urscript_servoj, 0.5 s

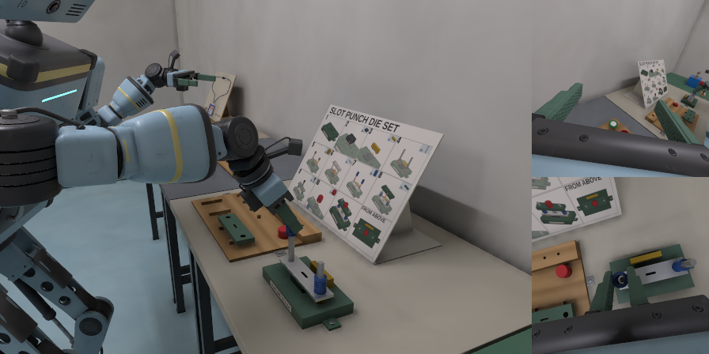R joints 113 45 -94 89 -108 55 31, 663 -243 922, 51 17 -84, 32 -95 0, 21. L joints 6 49 59 107 115 -62 134, 421 552 1109, 89 -44 -7, -44 -90 -4, 110. Torso joints 413. Camera 596 -922 1260, 3 94 -34, 100 -4 -2
servoj([1.9736, 0.7929, -1.6360, 1.5551, -1.8895, 0.9653, 0.5464]) # right
rq_move(207) # right
servoj([0.1078, 0.8574, 1.0342, 1.8685, 1.9991, -1.0734, 2.3408]) # left
rq_move(0) # left
set_torso([0.413])

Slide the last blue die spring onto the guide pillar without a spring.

servoj([1.8985, 0.7785, -1.6493, 1.5251, -1.9482, 0.8976, 0.5620]) # right
rq_move(255) # right
